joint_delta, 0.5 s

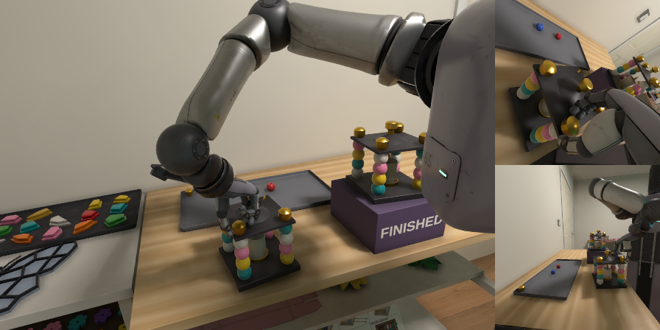R joints 112 23 51 107 111 92 11, 385 -113 952, 0 0 -100, -51 -86 0, 35, tips 12 16 104, 20 63 105, 6 63 105, -8 33 55. Torso joints 831. Base. Camera 255 316 1239, 22 -91 -36, -98 -20 -9

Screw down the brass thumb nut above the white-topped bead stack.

R595540426764095387116501t500500500i500500500m500500500r500500500 T499 B500500500
